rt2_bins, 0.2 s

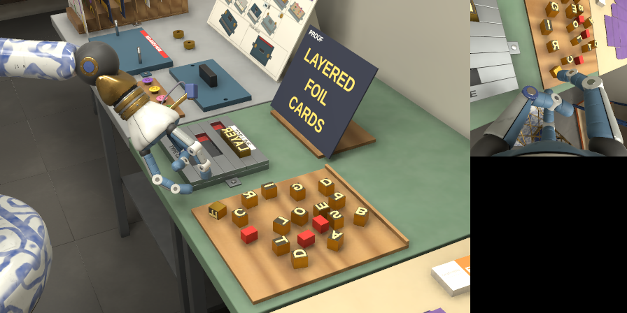R 453 -126 51, 17 -68 -71, -88 -44 21, 36, tips 0 28 103, 21 12 147, -22 12 146. Base. Camera -186 -798 689, 62 56 -54, 65 -76 -4

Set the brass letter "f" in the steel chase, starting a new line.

0 128 118 129 173 94 101 190 128 128 128 128 128 128 128 128 128 128 128 128
